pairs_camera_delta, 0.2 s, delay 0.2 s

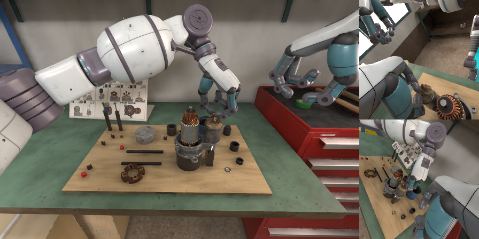R 248 -42 335, 0 85 52, -52 -44 73, 7, tips 24 39 134, 26 78 136, 9 54 93. L 105 -13 479, -6 85 52, -79 -36 49, 0, tips 23 -43 133, 27 -71 136, 9 -55 80. Base. Camera 435, 0 -86 -52

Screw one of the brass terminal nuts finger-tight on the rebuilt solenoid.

R: position x=+0 y=+0 z=+0 thumb thumb_x=+0 thumb_y=+0 thumb_z=+0 index index_x=+0 index_y=+0 index_z=+0 middle middle_x=+0 middle_y=+0 middle_z=+0 | L: position x=-1 y=+0 z=+2 rotation rx=+1.0 ry=-13.7 rz=-8.0 thumb thumb_x=+0 thumb_y=+1 thumb_z=+0 index index_x=+0 index_y=-1 index_z=+0 middle middle_x=+0 middle_y=+0 middle_z=+1 | base forward=+0 left=+0 turn_left=+0.0
